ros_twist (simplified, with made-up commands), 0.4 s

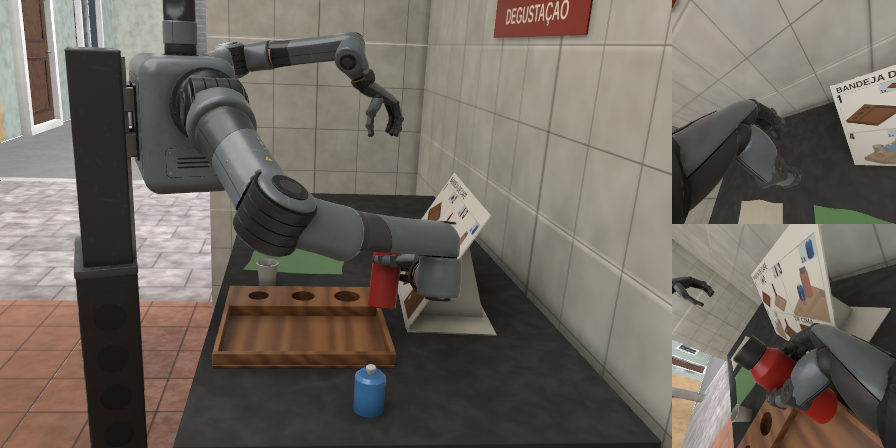R 426 -213 160, -40 90 -18, 90 35 -27, 52, tips 17 13 124, 27 81 125, 6 81 125, -16 81 121. L 616 229 360, 0 0 -100, -99 -11 0, 58, tips 17 -10 124, 27 -84 125, 6 -84 125, -16 -85 121. Base. Camera -126 -1227 577, 37 88 -29, 93 -38 4

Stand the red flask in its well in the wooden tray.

right_twist: {linear: {x: -0.049, y: 0.198, z: -0.005}, angular: {x: 0.51, y: -0.27, z: 0.33}}
right_gripper: {position: 0.037}
right_thumb: {thumb_x: 0.000, thumb_y: 0.000, thumb_z: 0.000}
right_index: {index_x: 0.000, index_y: 0.000, index_z: 0.000}
right_middle: {middle_x: 0.000, middle_y: 0.000, middle_z: 0.000}
right_ring: {ring_x: 0.000, ring_y: 0.000, ring_z: 0.000}
left_twist: {linear: {x: 0.000, y: 0.000, z: 0.000}, angular: {x: 0.00, y: 0.00, z: 0.00}}
left_gripper: {position: 0.058}
left_thumb: {thumb_x: 0.000, thumb_y: 0.000, thumb_z: 0.000}
left_index: {index_x: 0.000, index_y: 0.000, index_z: 0.000}
left_middle: {middle_x: 0.000, middle_y: 0.000, middle_z: 0.000}
left_ring: {ring_x: 0.000, ring_y: 0.000, ring_z: 0.000}
cmd_vel: {linear: {x: 0.000, y: 0.000}, angular: {z: 0.000}}
